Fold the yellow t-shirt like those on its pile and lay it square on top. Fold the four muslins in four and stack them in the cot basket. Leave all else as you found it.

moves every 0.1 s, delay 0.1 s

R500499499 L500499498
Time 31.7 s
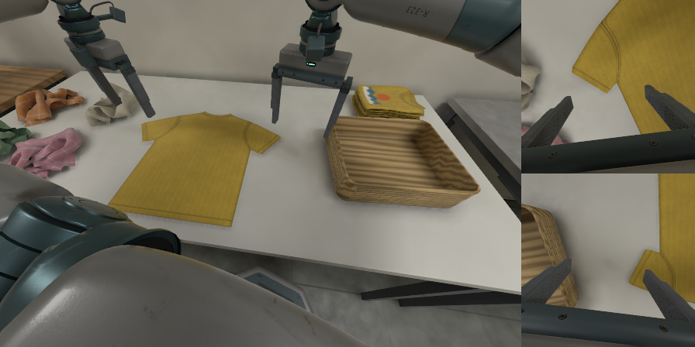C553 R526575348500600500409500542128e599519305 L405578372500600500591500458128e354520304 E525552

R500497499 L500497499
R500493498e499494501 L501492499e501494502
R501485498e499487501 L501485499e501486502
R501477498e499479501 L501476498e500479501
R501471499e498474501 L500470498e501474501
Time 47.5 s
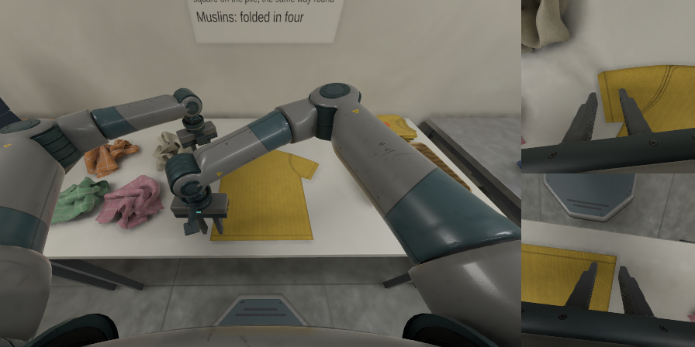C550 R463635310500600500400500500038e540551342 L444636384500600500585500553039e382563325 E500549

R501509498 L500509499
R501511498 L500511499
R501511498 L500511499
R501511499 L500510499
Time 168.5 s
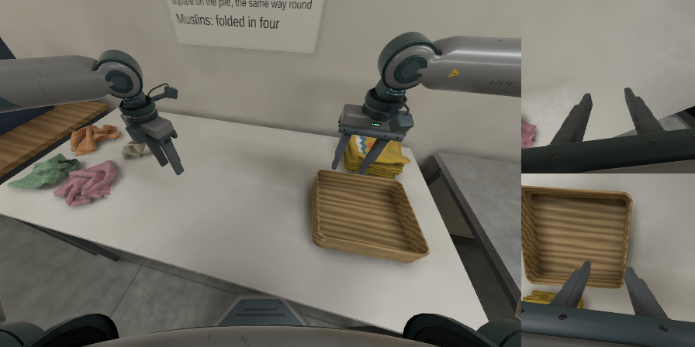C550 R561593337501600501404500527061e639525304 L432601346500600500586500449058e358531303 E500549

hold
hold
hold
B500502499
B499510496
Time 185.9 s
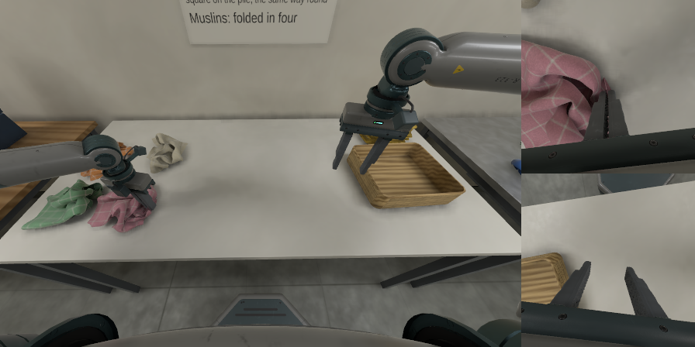C550 R561591336500600500404500526061e639525304 L400643336500600500598501482003e341553279 E500549

hold
L499503498
hold
hold
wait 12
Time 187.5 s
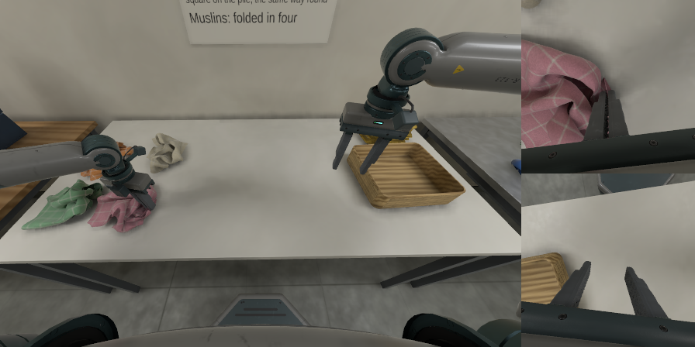C550 R561591336500600500404500526061e639525304 L400643336500600500598500482003e341553279 E500549

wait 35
L499501498
L499498498
L499492498500501499500
L500485499500502499500
L501477499500503500500
L502471499500504500500
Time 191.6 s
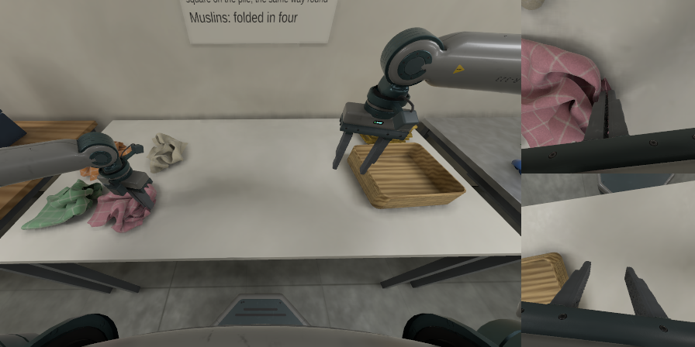C550 R561591336500600500404500526061e639525304 L400641336500600500598500481003e341552278 E500549

L502464500500505500500
L502458500500506500500
L503452501500507500500e502483502
L504449501500508500500
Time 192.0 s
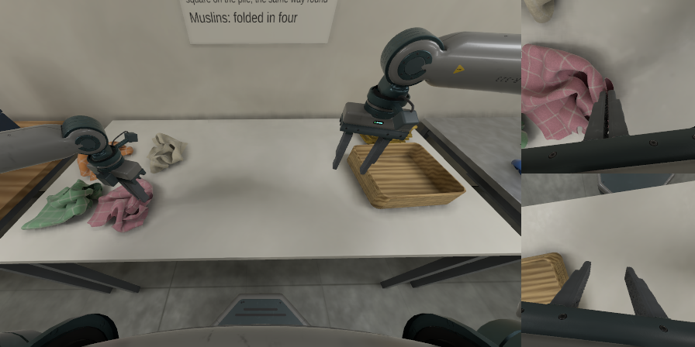C550 R561591336500600500404500526061e639525304 L400630336500600500597500476003e341549276 E500549

L505446503500508500500
L506446503499508500500
L506446504499508500500
L507446505499508500500
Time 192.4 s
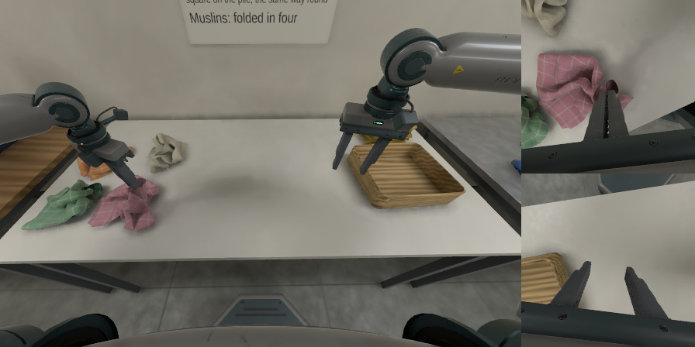C550 R561591336500600500404500526061e639525304 L402612337501600501594500467003e341543277 E500549

L508447506500510500500e508478512
L510448506500511500500
L512449507501514499500
L515449509501516498500
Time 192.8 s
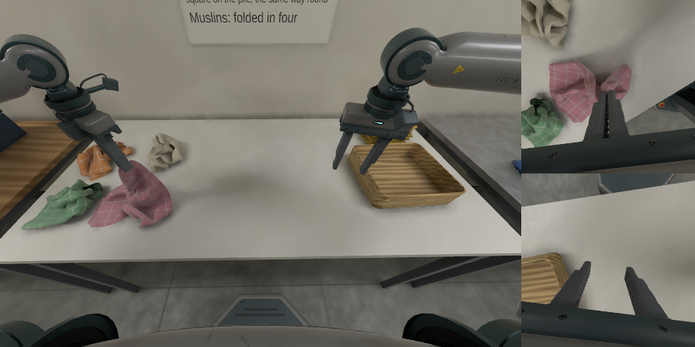C550 R561591336500600500404500526061e639525304 L405592340501600500589499455003e343536280 E500549

L517450511501518498500
L520450512500518498500
L523451513501518498500
L526452514501518498500e521474524
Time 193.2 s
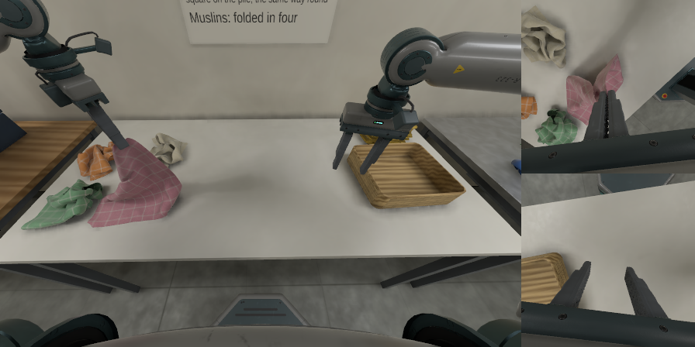C550 R561591336500600500404500526061e639525304 L411575344504600500578497437003e347530286 E500549

L527453515501518498500e523473524
L528454515501518497500
L529455515501518497500
L530457515501518497500
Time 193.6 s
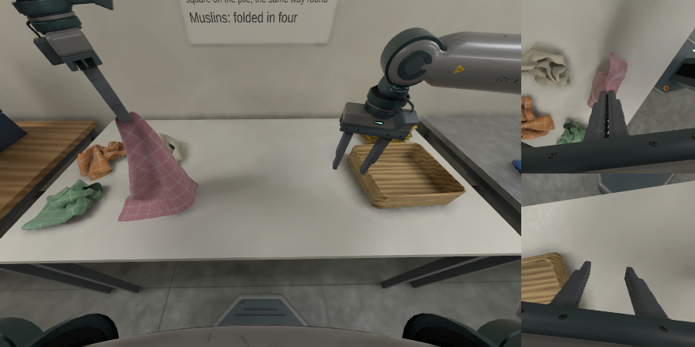C550 R561591336500600500404500526061e639524304 L420558349507600500562496422003e355521294 E500549

L530459515502518497500e528471519
L531461514504517497500e526470514
L532461514505516496500e525473512
L534462514506516495500e526480516
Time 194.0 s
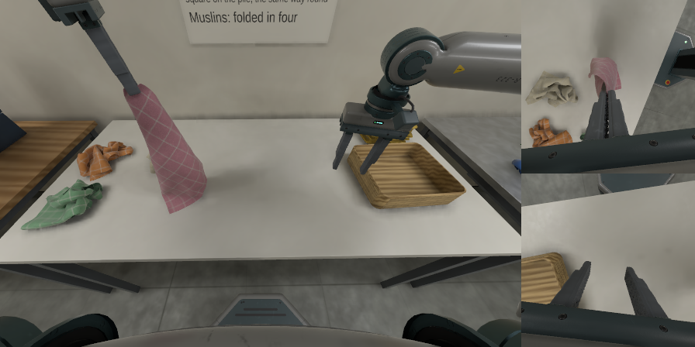C550 R561591336500600500404500526061e639524303 L428546354510599500546496411003e364511300 E500549

L536464515506516495500e527483517
L537465515506516495500
L537468515506515496500
L536470513506515496500
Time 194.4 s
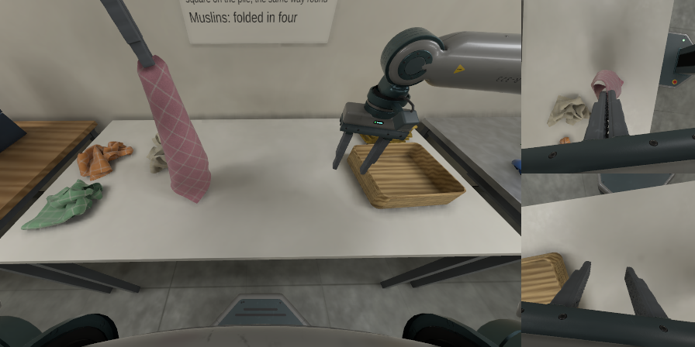C550 R561591336500600500404500526061e639524303 L442532360517598505526500403003e373504306 E500549

L534474512505513496500
L531477511505512496500
L527481510504510496500
L523484508504509497500
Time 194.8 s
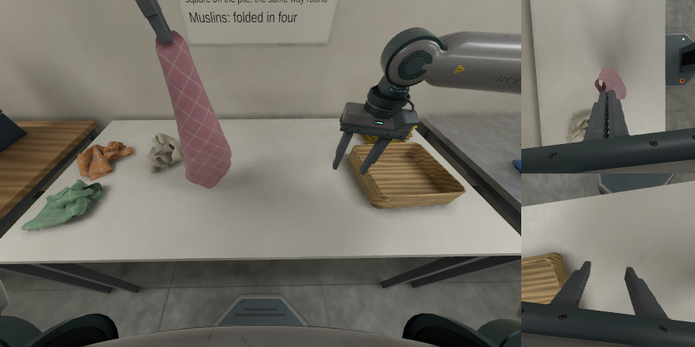C550 R561591336500600500404500526061e639524303 L454523365522597507510505401003e382500311 E500549

L519487506503507498500e516493507
L515489504502505498500
L511492503502503499500
L507495501501502499500
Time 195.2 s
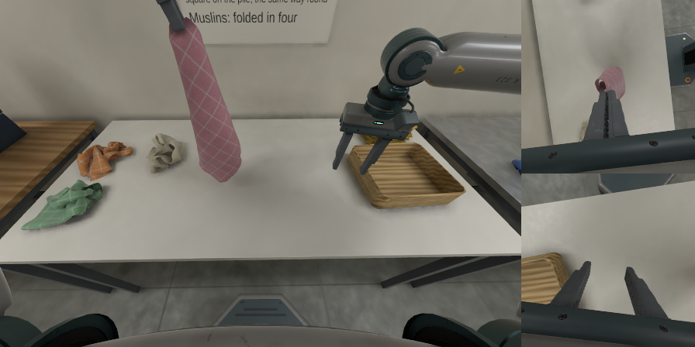C550 R561591336500600500404500526061e639525303 L460519367525596508502508400003e388498314 E500549

L503497500
L501498499501501499500
hold
hold
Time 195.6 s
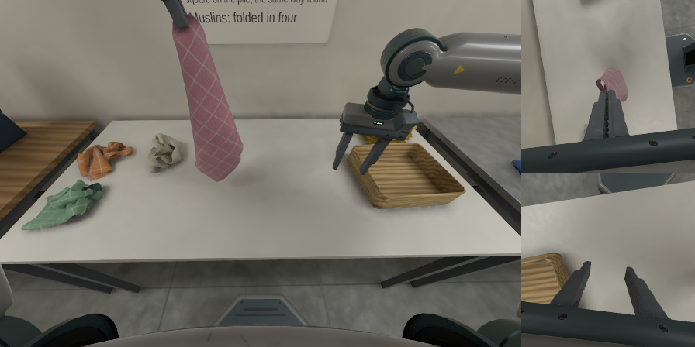C550 R561591336500600500404500526061e639525303 L462519368526596508501509400003e389498314 E500549

L499499499500500500500
hold
hold
hold
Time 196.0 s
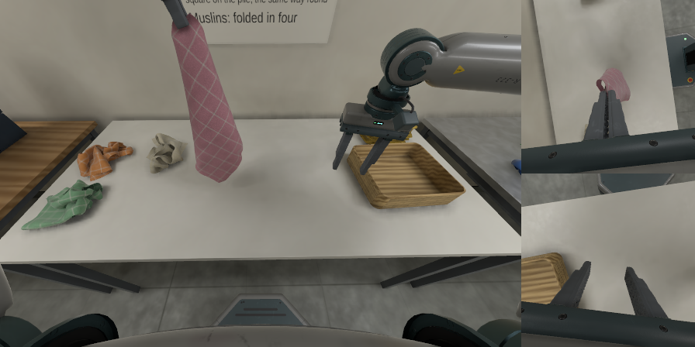C550 R561591336500600500404500526061e639525303 L462519368526596509501509400003e389498314 E500549

L500499498
hold
hold
hold
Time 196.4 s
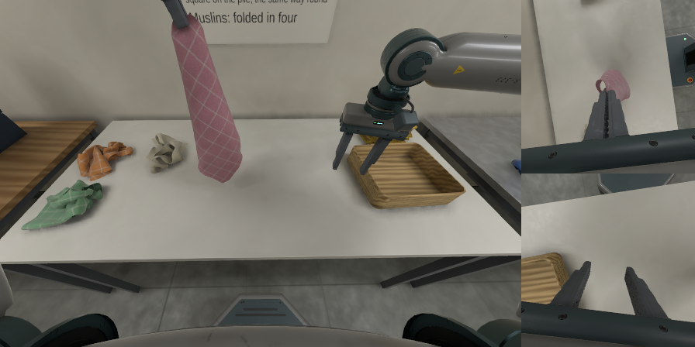C550 R561591336500600500404500526061e639525303 L462519368526596509501509400003e389498314 E500549

hold
hold
hold
hold
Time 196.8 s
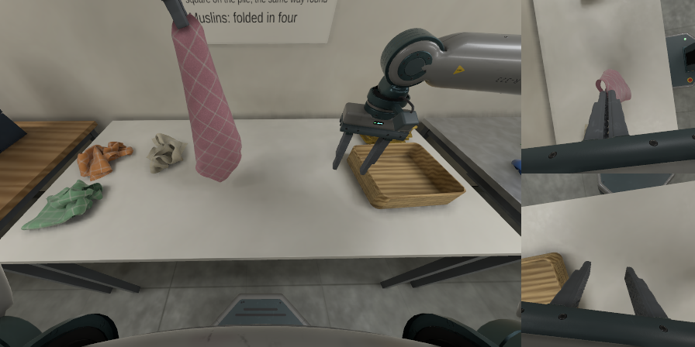C550 R561591336500600500404500526061e639525303 L462519368526596509501509400003e389498314 E500549

hold
hold
hold
hold
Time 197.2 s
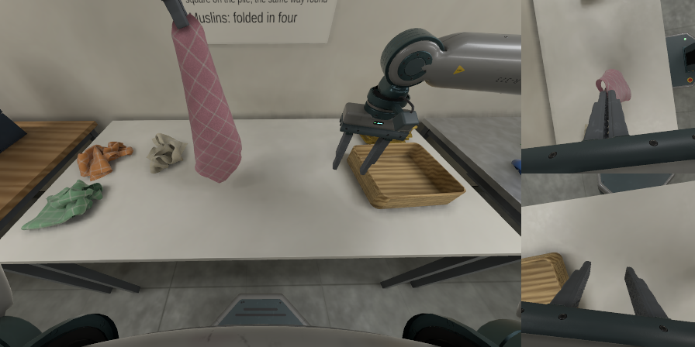C550 R561591336500600500404500526061e639525303 L462519368526596509501509400003e389498314 E500549

hold
hold
hold
hold
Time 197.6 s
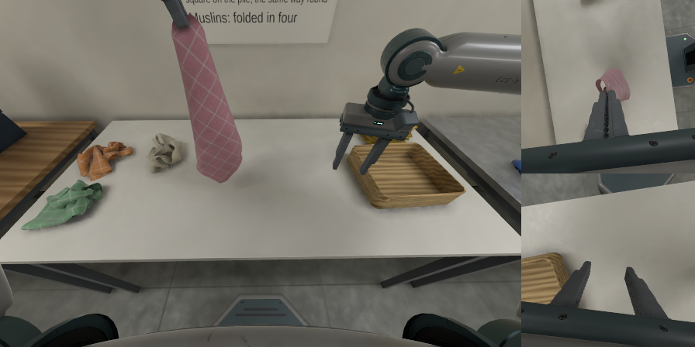C550 R561591336500600500404500526061e639525303 L462519368526596509501509400003e389498314 E500549

hold
hold
hold
hold
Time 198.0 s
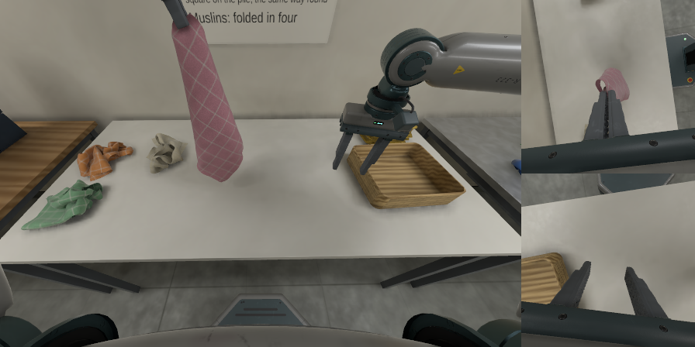C550 R561591336500600500404500526061e639525303 L462519368526596509501509400003e389498314 E500549

hold
hold
hold
hold
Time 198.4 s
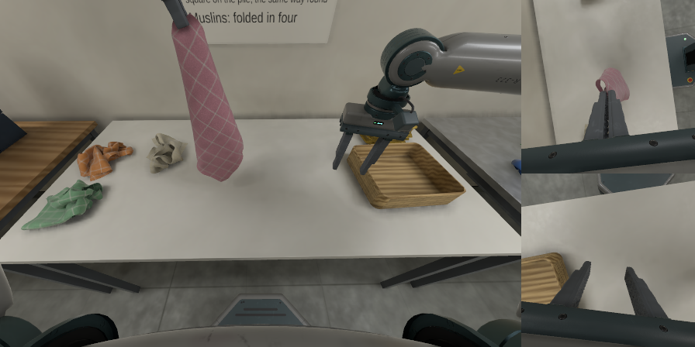C550 R561591336500600500404500526061e639525303 L462519368526596509501509400003e389498314 E500549

hold
hold
hold
hold
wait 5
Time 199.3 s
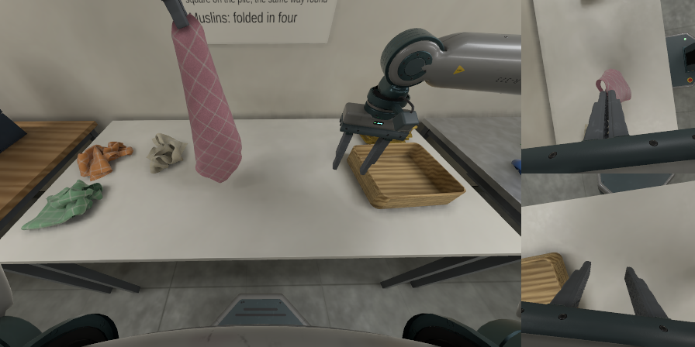C550 R561591336500600500404500526061e639525303 L462519368526596509501509400003e389498314 E500549

hold
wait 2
L500499498500501500500
R499499499500501501500 L500499498500502500500
R498499500499502502500 L500499498501504501500
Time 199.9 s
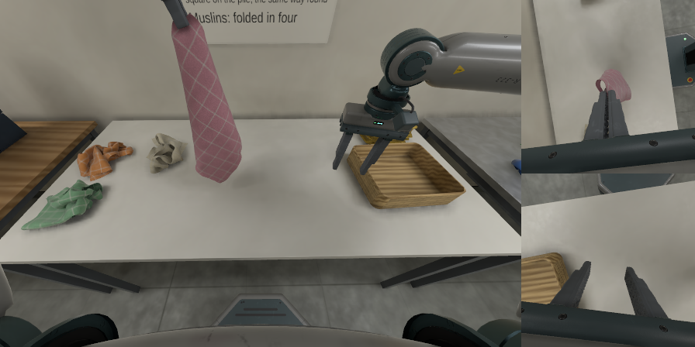C550 R561591336500600500404500526061e639525303 L462519368526596508501509400003e389498314 E500549

R497499501499503504500 L501499498502506501500
R496498501499504505500 L502499497503509502500
R495498502499505506500 L502500496503511502500
R493497502498507508500 L503500495503514503500
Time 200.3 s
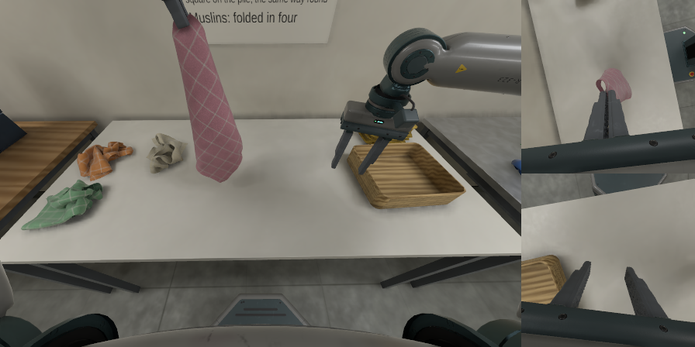C550 R560591336495600499405496530061e640526303 L462519367525596508492511401003e390498315 E500549

R492498502498508509497 L503500495504516503500e505497500
R492498502498508509500 L503499495504516503500e505495499
R494498502498506508500 L502498495504514503500
R494497502498505507500 L502498495503512502500
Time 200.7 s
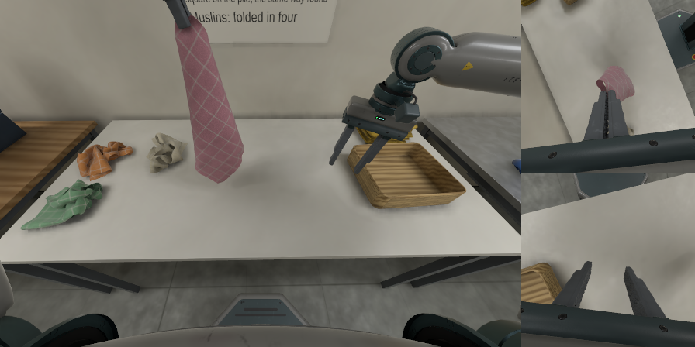C550 R557590338485599497408488538058e642528301 L463518366523597508474514404003e391497315 E500549

R494498502498505506500 L502499496503512502500
R494498502499506506500 L502500496503512502500e503497500
R494498501499506507500 L502500496503512503500e503492496
R494498501499506507500 L502499495503512503500e503492496
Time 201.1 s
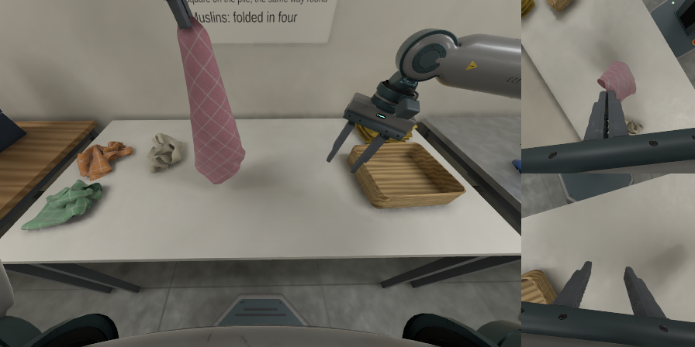C550 R556590339479598496412482544058e644530299 L464518365522597508462516409003e392496315 E500549

R494498501498506507500 L502498495503513502500e504496500
R494498502498506507500 L502499496503513502500
R494498502498506507500 L502500497503513502500
R494498502498506507500 L502500496503512502500
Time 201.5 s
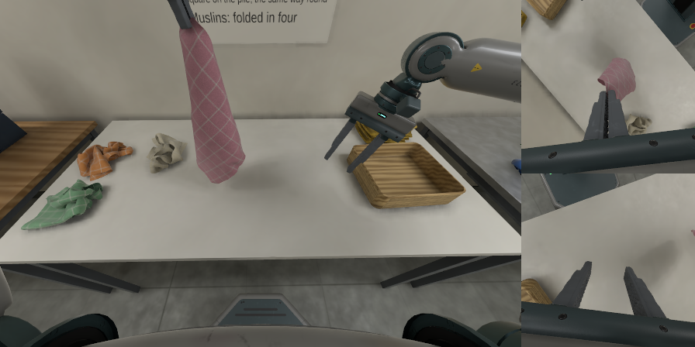C550 R554590340469595496418475551058e646532298 L465518364520598509446518418003e392494314 E500549

R494498502499506507500 L502499495503512502500
R494498501499505507500 L502499495503512502500
R493498501499505507500 L502499495503513503500e504495499
R493498501498506507500 L502499496503513503500e503491495
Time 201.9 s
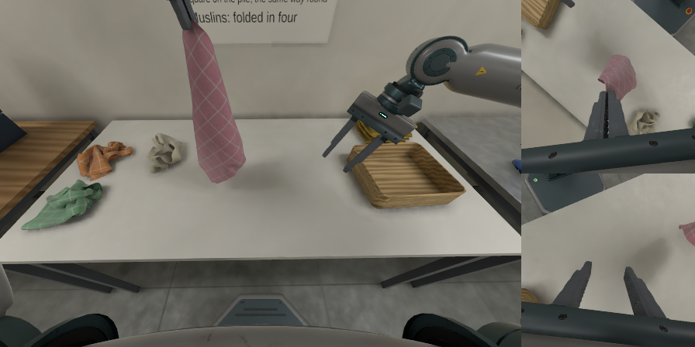C550 R552589340461592497423470557058e648534295 L466519363519598509435520427003e393495314 E500549

R493498502498506507500 L502499496503513502500e503491495
R494498501498506507500 L502499496503512502500
R494498502499506507500 L502499496503512502500
R494498501499506507500 L502499496503512502500
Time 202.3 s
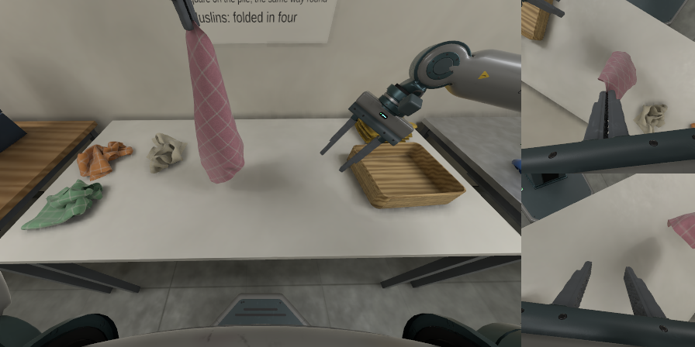C550 R550589341453588497430465563058e649536294 L467518362517598510424520439003e393492313 E500549

R493498501498506507500 L502499496503513502500
R493498501498505506500 L502499496503513502500
R493498501497505506497 L502499496503513502500
R494498501498504506497 L502499496503512502500
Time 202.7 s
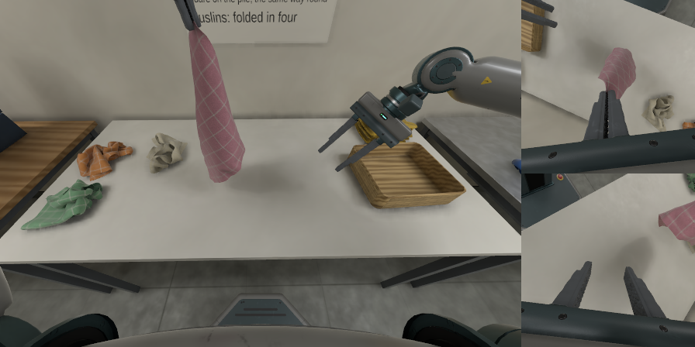C550 R548588342447585499438462568058e651538292 L468518361516598511415519452003e394492313 E500549

R494498501497504506500 L502500496503512502500e502500501
R494498501497503505500 L502499495503512503500e502495497
R493498501496503504500 L502499495503513503500e501491494
R493498501495502503500 L502499496503513502500e501493495
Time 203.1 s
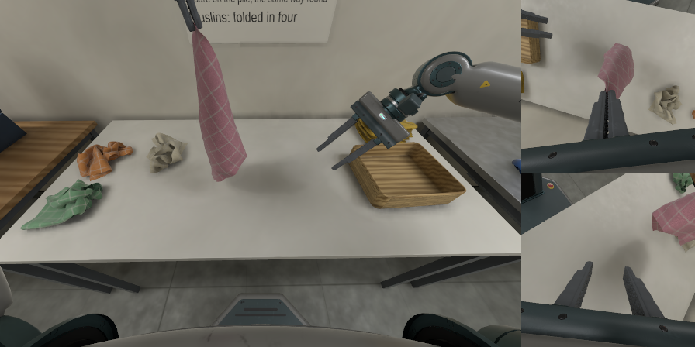C550 R546588343442581499443460572055e652540291 L469518360515598512409519463003e394492313 E500549

R493498502495501503500 L502499496503513502500
R493498502495501503500 L501500496503512502500
R493498502496501503500 L501499496503511502500
R495498500497501502500 L501499497502508502500
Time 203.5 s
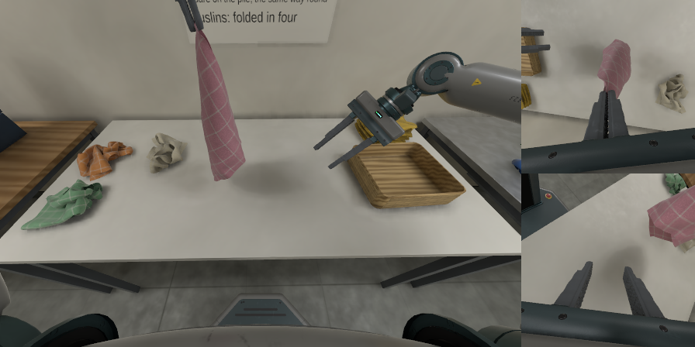C550 R544588344438578494446463576055e650541293 L470518359514598513403517480003e395490312 E500549

hold
hold
hold
hold
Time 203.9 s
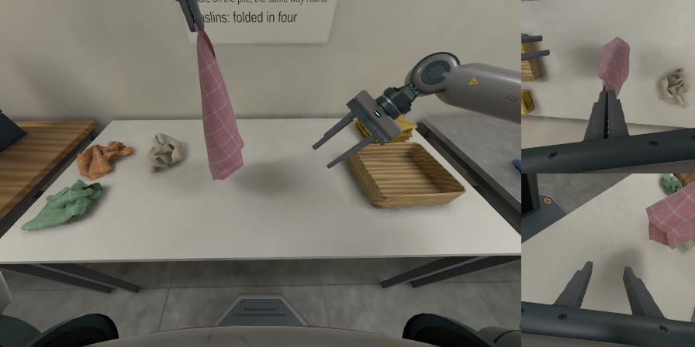C550 R543587344437577493447464577055e650541294 L470518359513598514402515486003e395490312 E500549

hold
L498499498
R499500499 L497500498
hold
hold
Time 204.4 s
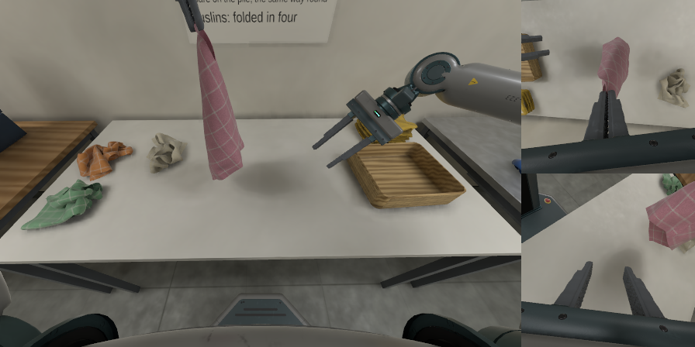C550 R543588344437577493447464577055e650541293 L470518359513598514402515486003e395490312 E500549

L499499499
hold
hold
hold
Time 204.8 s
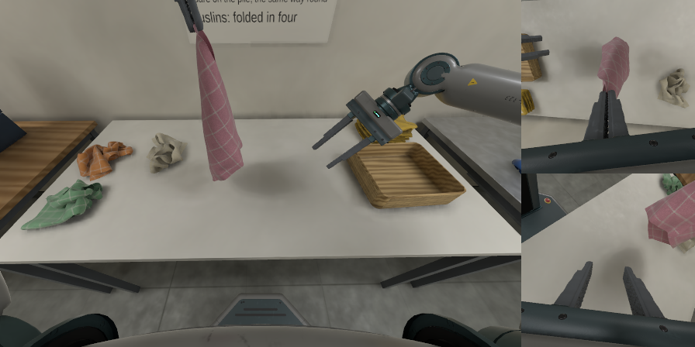C550 R543588344437577493447464577055e650541294 L470518359513598514402515486003e395490312 E500549

hold
R497498499498501501500 L500499498500504500500
R495498500496501502500e497499505 L501499497501508501500
R493498501495502503500e496498506 L502499496501511502500
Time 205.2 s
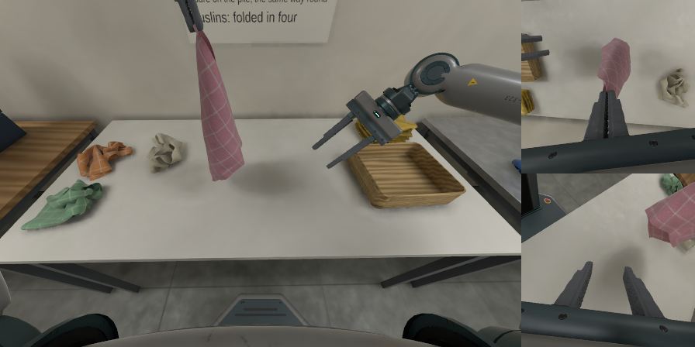C550 R543588344437577493447464577055e650541294 L470518359513598513402515486003e395491312 E500549

R493498502495501503500e496501507 L502499496502512503500
R493498502495502503500e496503507 L502499496502512503500e505496499
R493498501495501503500e496504507 L502499496501512503500e504491495
R493498501495502503500 L502499495501512503500e504492496
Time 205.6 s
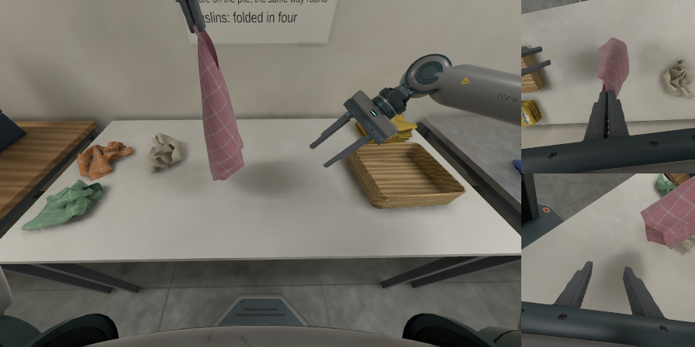C550 R541588345434574489450467580055e649542295 L471519358512598513401513500003e396491313 E500549

R494498501495502504500 L502499495501512503500e505496500
R493498501495502504500 L502499495501512503500
R493499501495501503500 L501500496501512503500
R493498501495501503500 L502499496501512503500
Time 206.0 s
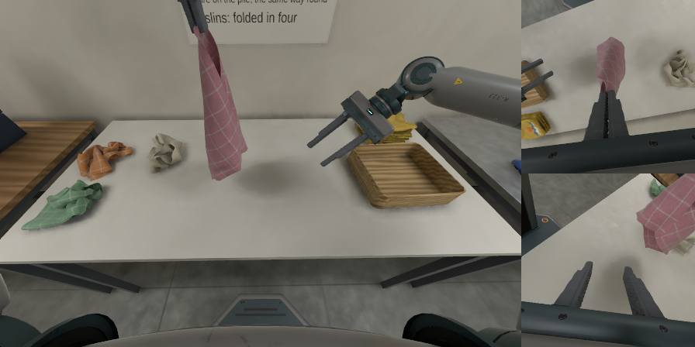C550 R539587346431571487453469583055e648543297 L472519357511599513401509513003e397488312 E500549

R493498501495501503500 L502499496501512502500e504496499
R493498501496502503500 L502499496501511502500e504491495
R493498501496502503497 L502499496502511503500e504492495
R494498501495502503497 L502499496502512503500e505497499
